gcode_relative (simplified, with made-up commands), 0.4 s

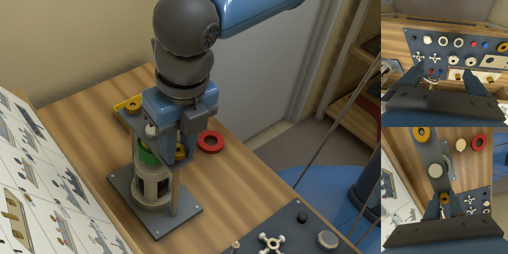R 680 -47 201, 0 0 -100, -100 1 0, 24. L 467 221 185, 28 0 -96, 0 100 0, 94. Base. Camera 916 297 703, -41 -54 -73, -84 54 6

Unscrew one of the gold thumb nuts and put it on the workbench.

T1 G91 G1 X0.3 Y-0.1 Z0.3 A0.0 B0.0 C48.0 S13.7
